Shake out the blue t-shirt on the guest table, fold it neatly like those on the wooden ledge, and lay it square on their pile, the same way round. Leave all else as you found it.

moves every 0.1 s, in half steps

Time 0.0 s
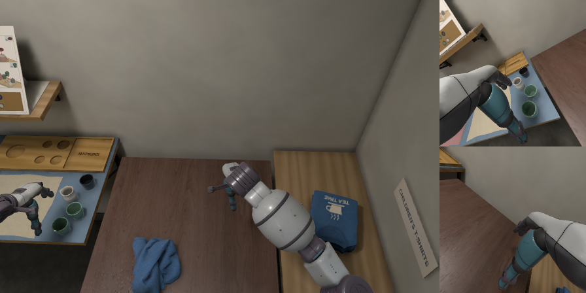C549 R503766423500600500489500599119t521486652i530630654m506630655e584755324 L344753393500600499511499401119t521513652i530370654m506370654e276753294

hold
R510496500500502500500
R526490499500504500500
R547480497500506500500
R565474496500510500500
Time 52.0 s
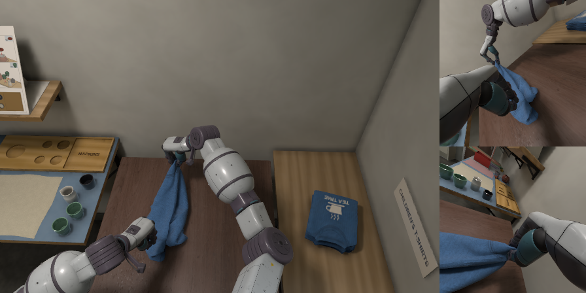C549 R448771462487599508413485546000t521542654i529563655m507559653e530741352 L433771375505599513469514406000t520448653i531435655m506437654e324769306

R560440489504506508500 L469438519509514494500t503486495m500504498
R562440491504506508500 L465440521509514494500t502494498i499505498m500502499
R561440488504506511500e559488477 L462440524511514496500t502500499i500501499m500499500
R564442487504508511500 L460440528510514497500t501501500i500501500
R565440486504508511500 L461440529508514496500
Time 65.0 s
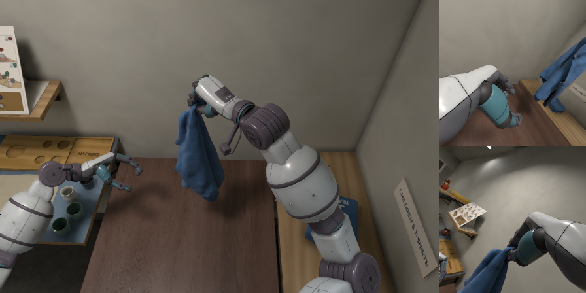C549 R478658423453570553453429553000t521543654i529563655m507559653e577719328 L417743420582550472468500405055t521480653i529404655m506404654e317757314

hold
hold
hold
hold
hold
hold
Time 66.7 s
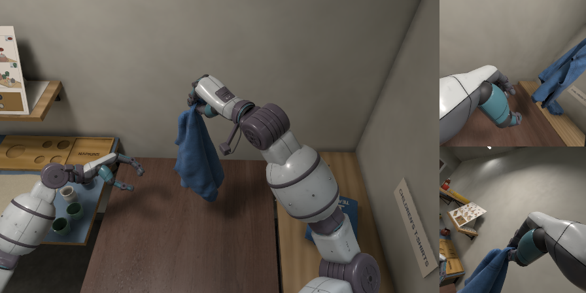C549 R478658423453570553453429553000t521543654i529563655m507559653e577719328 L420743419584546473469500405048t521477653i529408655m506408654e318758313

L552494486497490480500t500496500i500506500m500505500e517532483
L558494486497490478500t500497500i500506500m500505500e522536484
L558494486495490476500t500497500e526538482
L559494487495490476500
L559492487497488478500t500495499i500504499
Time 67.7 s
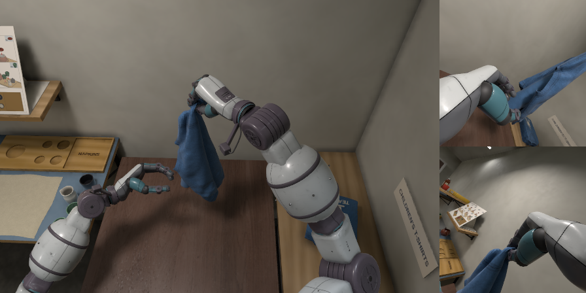C549 R478658423453570553453429553000t521543654i529563655m507559653e577719328 L450737412599509488487500401034t521469653i530415654m506415654e335777305

L536496492498494486500
L519498494498496493500
L507498498500498497500
hold
L497502500
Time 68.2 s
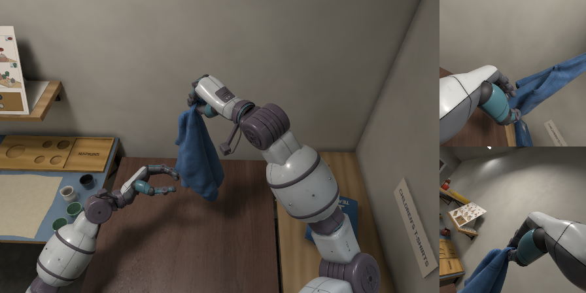C549 R478658423453570553453429553000t521543654i529563655m507559653e577719328 L454737412599504490490500400034t521469653i530415654m506415654e339781303

hold
L500502500
L510500500
L518502499
L528502499
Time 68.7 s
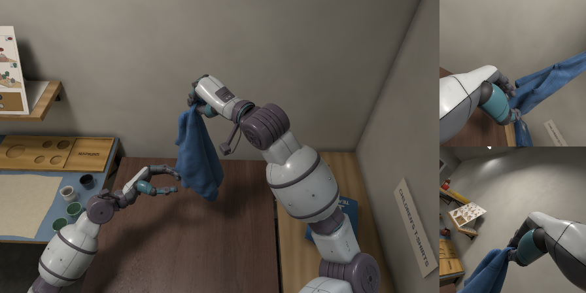C549 R478658423453570553453429553000t521543654i529563655m507559653e577719328 L456737411599504490490500400034t521469653i530415654m506415654e340781303

L536504499
L541502498
L541504498
L541502498
L540502497
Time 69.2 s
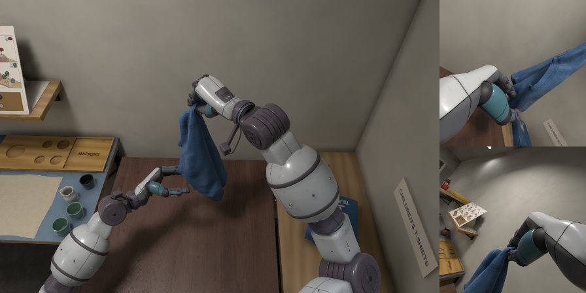C549 R478658423453570553453429553000t521543654i529563655m507559653e577719328 L467738411599504490490500401034t521469653i530415654m506415654e347783305

L534502498
L524502498
L513502499
hold
hold
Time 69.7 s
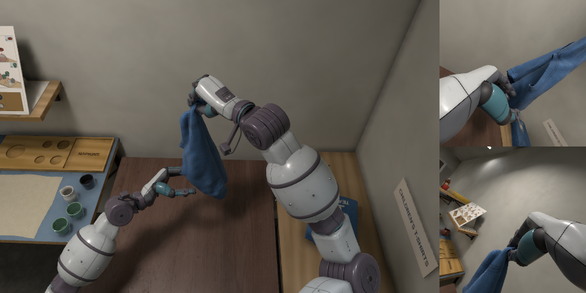C549 R478658423453570553453429553000t521543654i529563655m507559653e577719328 L471738411599504490490500400034t521469653i530415654m506415654e351784306

hold
hold
hold
hold
hold
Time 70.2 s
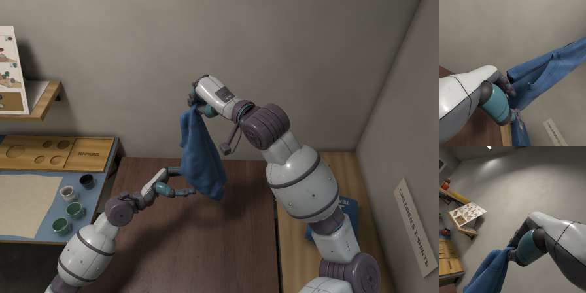C549 R478658423453570553453429553000t521543654i529563655m507559653e577719328 L471738411599504490490500400034t521469653i530415654m506415654e351784306

Lt500498500i500502500m500503500
Lt500495500i500504500m500505500
Lm500505500
Lt500496500i500504500m500505500
Lt500496500i500504500m500505500
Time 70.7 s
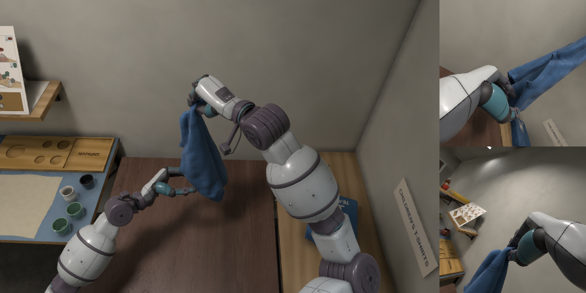C549 R478658423453570553453429553000t521543654i529563655m507559653e577719328 L471738411599504490490500400023t522464653i530420654m506421654e351784306

Li500504500m500505500
Lt500496500i500504500m500505500
Lt500496500i500504500m500505500
Li500504500m500505500
Lt499496500i500505500m500505500
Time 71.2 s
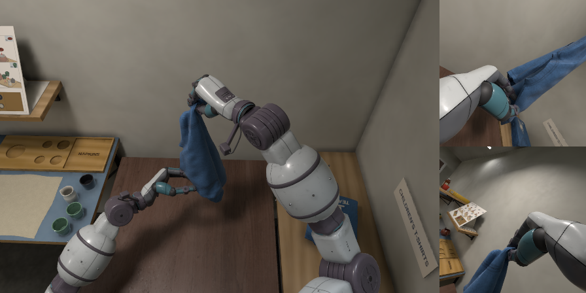C549 R478658423453570553453429553000t521543654i529563655m507559653e577719328 L471738411599504490490500400011t522459653i529426654m506429655e351784306

Lt499496500i500505500m500505500
Lt500496500i500505500m500505500
Lt500496500i500505500m500505500
Lt500496500i500505500m500505500
Lt500496500i500505500m500505500
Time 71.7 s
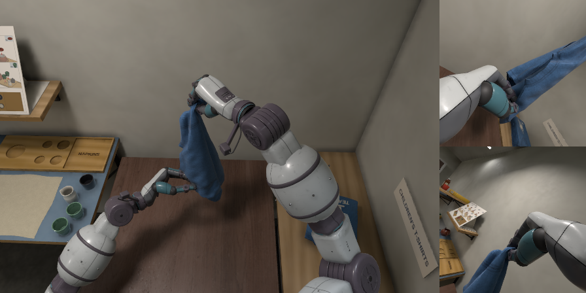C549 R478658423453570553453429553000t521543654i529563655m507559653e577719328 L471738411599504490490500400000t521453653i529433655m506436655e351784306

Lt500495500i500505500m500504500
Lt500495500i500506499
Lt500493500
Lt501493498m500502499
Lt502481493i499514495m501505497
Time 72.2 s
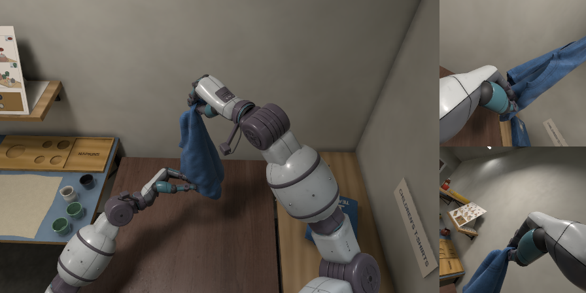C549 R478658423453570553453429553000t521543654i529563655m507559653e577719328 L471738411599504490490500400000t520452655i530434656m506440655e351784306

Lt504469487i499522491m501509495
Lt506464483i499526488m501510494
Lt506465484
hold
hold
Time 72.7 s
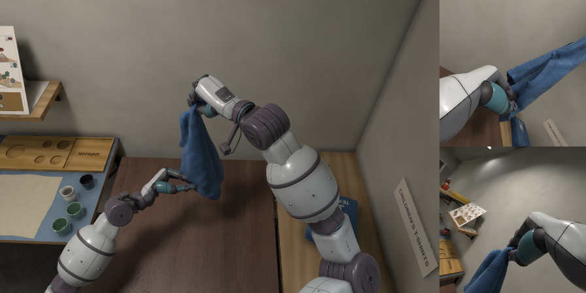C549 R478658423453570553453429553000t521543654i529563655m507559653e577719328 L471738411599504490490500400000t519450653i529435655m505443653e351784306

hold
hold
hold
hold
hold
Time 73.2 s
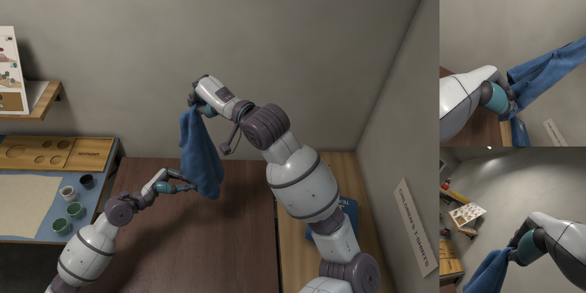C549 R478658423453570553453429553000t521543654i529563655m507559653e577719328 L471738411599504490490500400000t519450653i529435655m505443653e351784306

hold
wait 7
R504502501 L486494502502500504500
R510506500498502499500 L469488502504500511500
R518512499 L450478503510500517500
R521516498497504498500 L439470502512500521500e434458519
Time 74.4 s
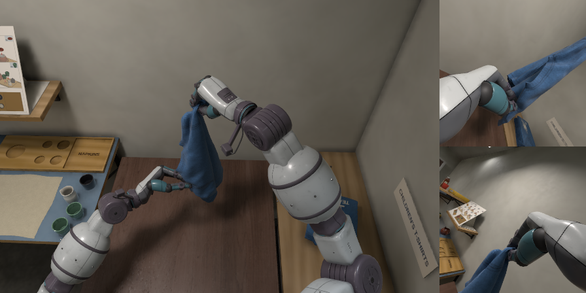C549 R480660423454571553454430554000t521543654i529563655m507559653e578719326 L465736411599511491490503401000t519450653i529435655m505443653e346781307

R524518498497504498500 L435466504512502524500
R522520497497504498500 L436462505514502525500
R521524498 L440462508514500525500
R521524498497504498500e522498474 L442460507514500525500
R520526497 L445456507514500525500
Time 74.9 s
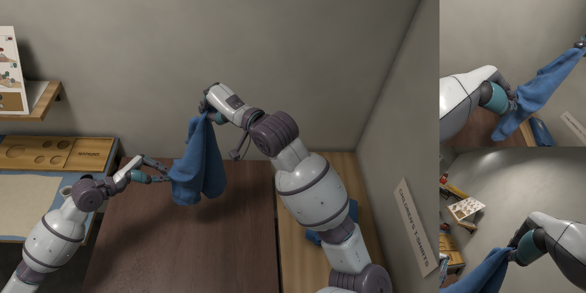C549 R486665422457573553454432557000t520543654i529563655m507559653e582720320 L449728413594533493489513401000t519449653i529435655m505443653e330768312

R519524494497504498500 L448454506514500525500
R518528496494504498500 L451454506514498525500
R518528496494504498500 L454452506515496526500
R516530495494502498500 L455448507517496527500
R516534495493502500500 L458446506517496527500
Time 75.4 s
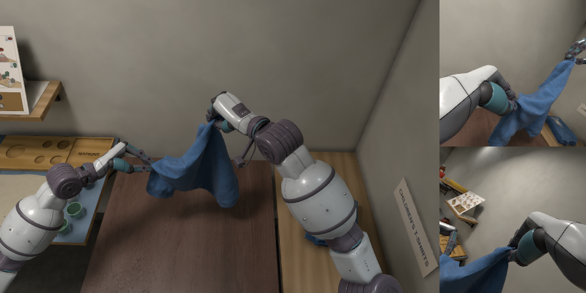C549 R491673421460576551455435561000t520543654i529563655m507559653e587720314 L436717415585553501487523404000t519449653i529435656m505443653e319755317

R514536495493504500500 L461444506517494527500
R514538495491504498500 L462442507517494527500
R515538493493504500500 L462436507517494527500
R515540493493502500500 L465434507515494526500
R513542492493502500500 L468434506515494526500
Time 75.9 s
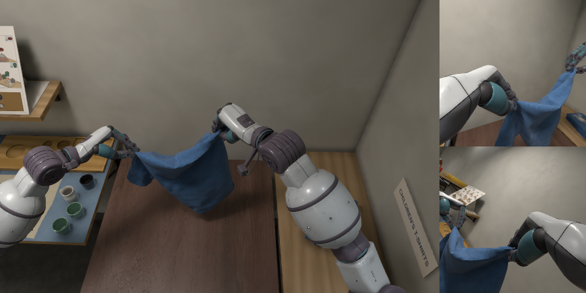C549 R494683419461579547457439567000t520543654i529563655m507559653e590721307 L425702418569571515485535407000t519449653i529435655m505443653e312740323

R510542493494504498500 L472434507515496526500
R506538495494504498500 L478444506513496522500e486442519
R505526496496502499500 L486458505511496516500
R504514498 L492478504506498509500
hold
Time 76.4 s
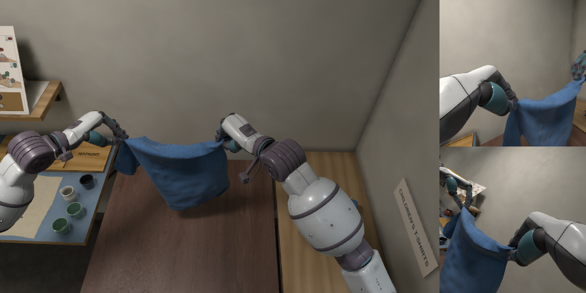C549 R496691417463581545458442570000t520543654i529563655m507559653e593721302 L420691420556579525481542411000t519449653i529435655m505443653e310728327

hold
hold
hold
hold
hold
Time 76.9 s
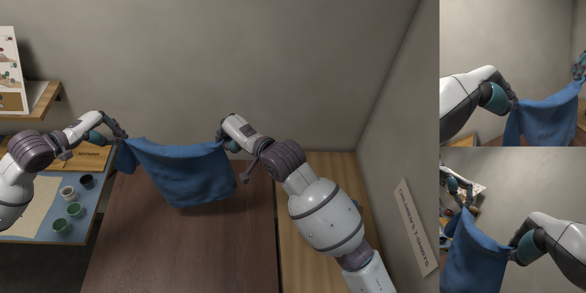C549 R496691417463581545458442570000t520543654i529563655m507559653e593721302 L420691420556579525481542411000t519449653i529435655m505443653e310728327

hold
hold
hold
hold
hold
